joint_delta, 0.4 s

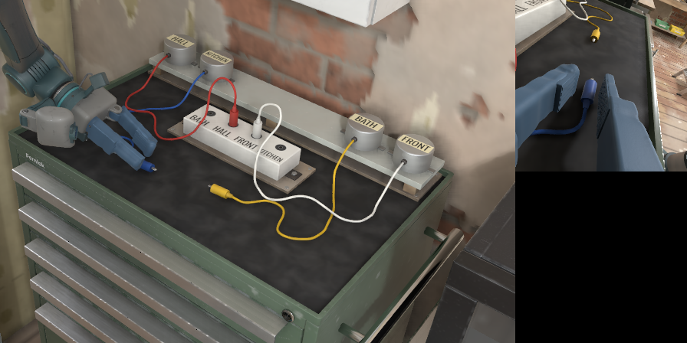R joints -34 73 77 -56 82 -27, 578 123 27, 12 -91 -39, -99 -13 0, 28. Torso joints 381. Base. Camera -123 -586 753, 67 44 -60, 60 -80 8

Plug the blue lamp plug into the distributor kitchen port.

R500514489499497502500 B500500500
